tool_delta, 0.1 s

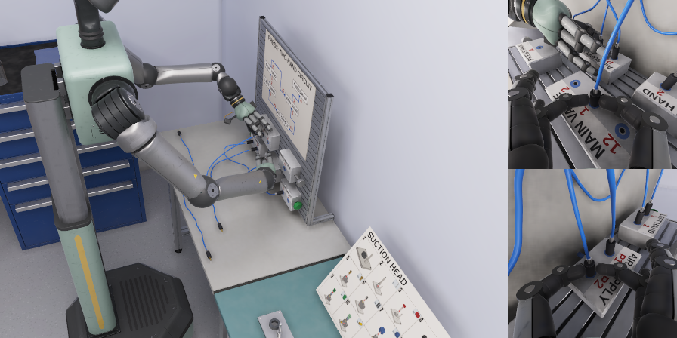R 114 1370 1532, 11 61 78, -26 -74 61, 12, tips 0 -17 130, 23 78 145, 0 12 131, -23 78 145. L 77 1254 1631, 58 62 -53, -19 74 65, 11, tips 0 18 130, 23 -78 145, 0 -11 132, -23 -78 145. Base. Camera 1427, 3 66 75, 100 -4 0

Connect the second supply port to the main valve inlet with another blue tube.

R501500500500500500517t500491499i500515491m500509499r500513493 L501500500500500500517t500509499i500487492m500490499r500486492 B500500500
